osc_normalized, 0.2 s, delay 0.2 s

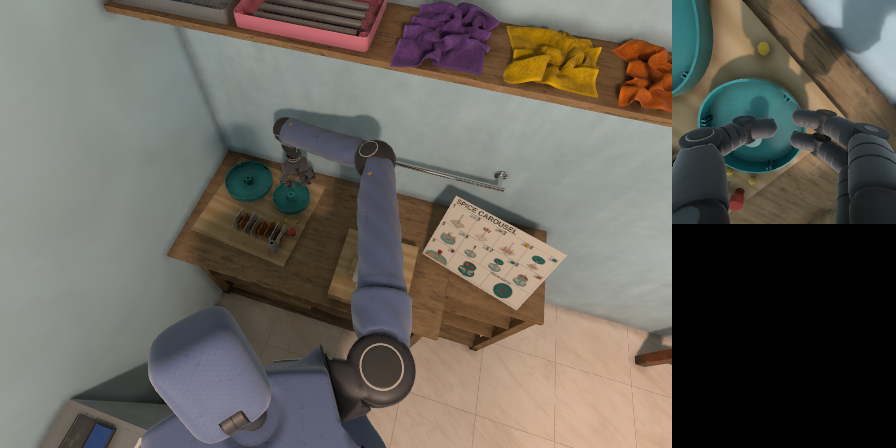R 957 -215 66, 0 -1 -100, 5 -100 1, 16, tips 0 -20 159, 15 19 160, -15 19 160. Base. Camera 25 -134 1371, 46 -13 -88, -27 -96 0

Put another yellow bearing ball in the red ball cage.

[0.179, 0.083, -0.055, -0.003, 0.008, 0.021, 0.78, 0.000, 0.000, 0.000, 0.000, 0.000, 0.000, 0.000, 0.000, 0.000, 0.000, 0.000, 0.000]
